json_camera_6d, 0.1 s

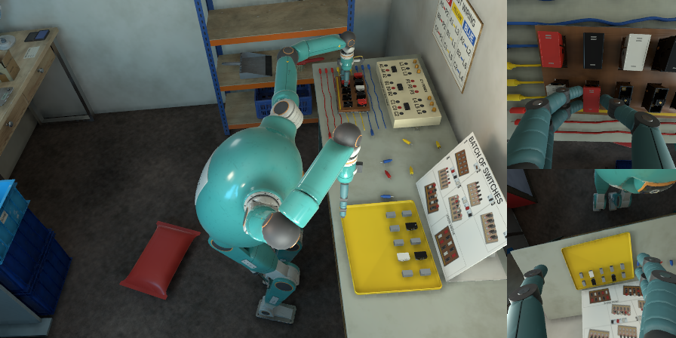R 271 71 1295, 12 66 74, 17 -75 64, 126, tips 0 -75 146, 12 74 147, -12 74 147. L 447 -426 2099, 12 64 76, -8 77 -63, 23, tips 0 20 145, 12 -20 146, -12 -19 147. Base. Camera 2188, -12 -66 -74
{"right": {"position": [0.271, 0.071, 1.295], "rotation": [-0.978, -0.053, 0.204, 0.174, -0.747, 0.642], "gripper": 0.126, "thumb": [0.000, -0.075, 0.146], "index": [0.012, 0.074, 0.147], "middle": [-0.012, 0.074, 0.147]}, "left": {"position": [0.447, -0.426, 2.099], "rotation": [0.990, -0.021, -0.143, -0.075, 0.770, -0.634], "gripper": 0.023, "thumb": [0.000, 0.020, 0.145], "index": [0.012, -0.020, 0.146], "middle": [-0.012, -0.019, 0.147]}, "base": [0.000, 0.000, 0.000]}

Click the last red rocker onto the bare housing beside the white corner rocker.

{"right": {"position": [0.271, 0.071, 1.295], "rotation": [-0.978, -0.053, 0.204, 0.174, -0.746, 0.642], "gripper": 0.126, "thumb": [0.000, -0.075, 0.146], "index": [0.012, 0.074, 0.147], "middle": [-0.012, 0.074, 0.147]}, "left": {"position": [0.447, -0.427, 2.099], "rotation": [0.990, -0.021, -0.142, -0.075, 0.770, -0.634], "gripper": 0.035, "thumb": [0.000, 0.026, 0.145], "index": [0.012, -0.026, 0.146], "middle": [-0.012, -0.026, 0.147]}, "base": [0.000, 0.000, 0.000]}
